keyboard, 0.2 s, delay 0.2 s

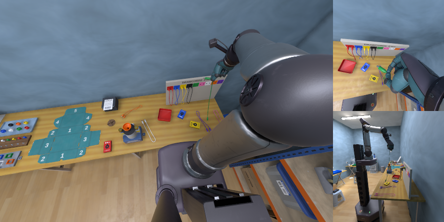R 243 429 451, -25 94 -22, 34 29 89, 0, tips 18 38 106, 20 49 108, 7 45 62, -10 43 56, -22 42 50. Base. Camera 902, 0 86 52, 100 0 0

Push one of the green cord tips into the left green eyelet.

> a39 r1 s26 k7 e2 j5
